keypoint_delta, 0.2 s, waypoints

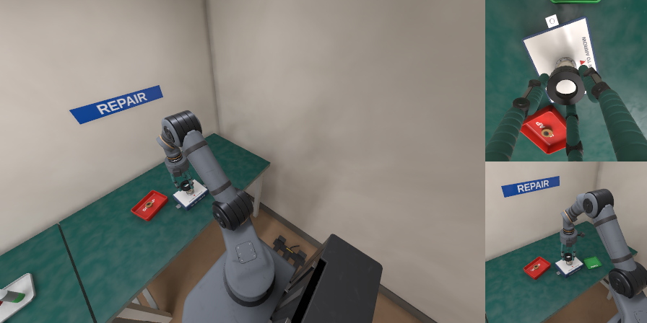R -309 699 553, 1 100 0, 97 -1 -26, 56. Camera 809, 0 69 73, 100 0 0

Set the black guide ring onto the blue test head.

R504510503509500497491500502
